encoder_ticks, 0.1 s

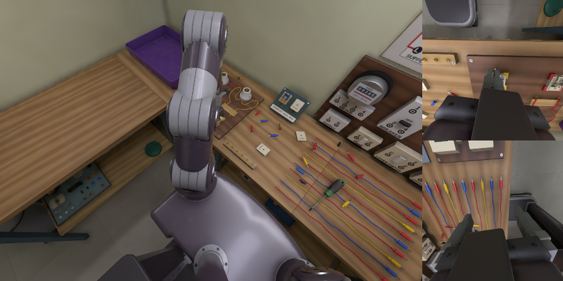R joints 40 13 22 100 0 44 42, 347 -428 172, 1 0 -100, -99 -13 -1, 94. L joints 36 24 25 112 3 19 132, 328 380 51, 1 -2 -100, 16 99 -1, 3. Torso joints 688. Base. Camera -13 47 732, 34 34 -88, 71 -70 0
2504,2195,2298,3186,2053,2554,2528,94,2460,2326,2331,3320,2082,2265,3548,3,688,0,0,2048

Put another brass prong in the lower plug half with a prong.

2504,2195,2298,3186,2052,2553,2529,94,2496,2361,2325,3284,2064,2273,3631,0,688,0,0,2048
